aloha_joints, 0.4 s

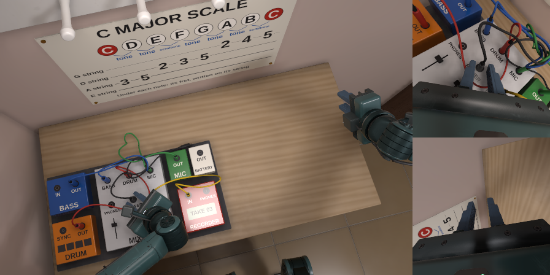R joints 107 54 -97 107 -115 67 -38, 585 -239 232, 70 1 -71, -70 -12 -70, 26. L joints 106 57 -124 122 -137 85 -64, 485 337 85, 54 47 -70, 67 -74 1, 24. Torso joints 387. Base. Camera 347 155 1039, 27 -5 -96, -23 -97 -1
[1.855, 0.987, -2.161, 2.127, -2.388, 1.477, -1.112, 0.21, 1.871, 0.938, -1.699, 1.862, -2.014, 1.166, -0.660, 0.23, 0.387, 0.000, 0.000, 0.000]

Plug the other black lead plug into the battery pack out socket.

[1.858, 0.986, -2.159, 2.136, -2.384, 1.487, -1.109, 0.25, 1.870, 0.939, -1.700, 1.863, -2.014, 1.166, -0.660, 0.23, 0.387, 0.000, 0.000, 0.000]
